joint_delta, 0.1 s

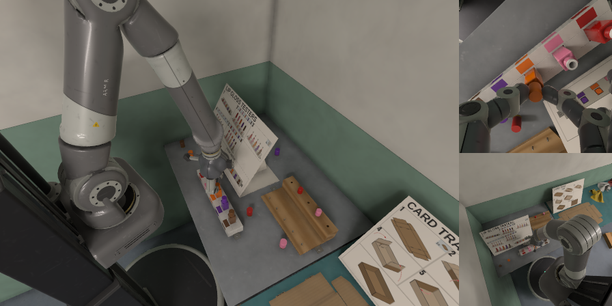R joints -1 19 -11 145 19 17 -65, 382 -46 105, 6 2 -100, 87 49 6, 13, tips 0 -20 175, 30 99 175, 0 17 177, -30 99 175. Torso joints 808. Base. Camera 47 -483 831, 47 51 -72, 71 -70 -3

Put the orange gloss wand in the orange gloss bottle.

R403509414504570495722487t500509496i500500500m500488496r500500500 B500500500
